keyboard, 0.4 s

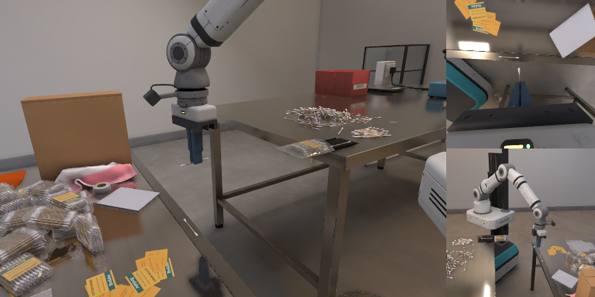R -68 214 587, 0 100 1, -61 -1 79, 1. Camera 838, -1 31 95, 100 4 0

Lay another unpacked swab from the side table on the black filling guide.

> d83 r35 w21 e2 x1
